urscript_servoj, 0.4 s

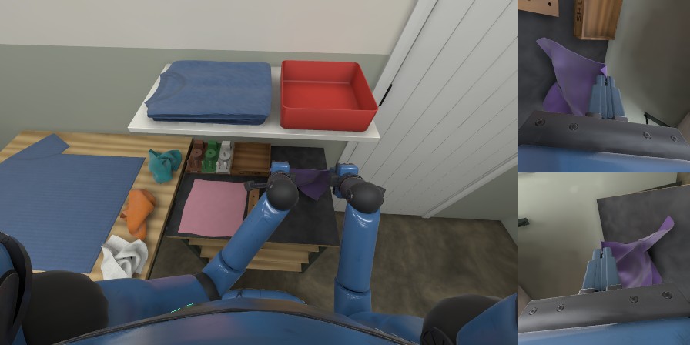R joints 3 -4 136 3 -81 -93, 526 -230 226, 78 0 -62, -62 0 -78, 2. L joints -43 10 119 -33 -87 -58, 525 -40 225, 78 0 -62, 62 0 78, 2. Torso joints 619. Head 3 54. Camera 103 4 794, 58 3 -81, 5 -100 0
servoj([0.0559, -0.0707, 2.3797, 0.0469, -1.4087, -1.6178]) # right
rq_move(249) # right
servoj([-0.7573, 0.1813, 2.0716, -0.5694, -1.5198, -1.0063]) # left
rq_move(250) # left
set_torso([0.619])
set_head([0.0511, 0.9499])

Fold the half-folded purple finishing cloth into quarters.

servoj([0.0521, -0.0888, 2.4181, 0.0362, -1.5268, -1.6047]) # right
rq_move(243) # right
servoj([-0.7709, 0.1767, 2.1042, -0.5216, -1.6381, -1.0125]) # left
rq_move(255) # left
set_head([0.0534, 0.9492])
